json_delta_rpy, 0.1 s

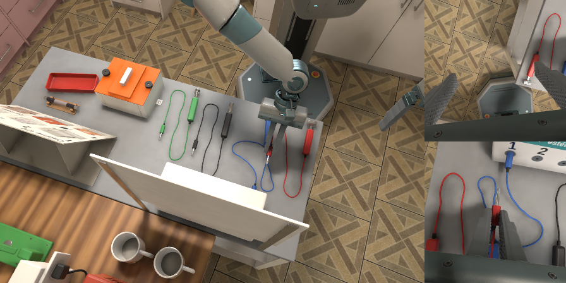R 635 -301 109, 39 -16 -91, -38 -93 0, 13. L 688 3 331, 0 0 -100, 0 -100 0, 128. Base. Camera 999 -512 995, -42 3 -91, 9 100 -1

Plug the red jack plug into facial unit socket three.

{"right": {"position": {"x": 0.5, "y": -22.2, "z": 1.5}, "rotation": {"roll": -0.1, "pitch": -0.1, "yaw": -0.1}, "grip": 0.00}}
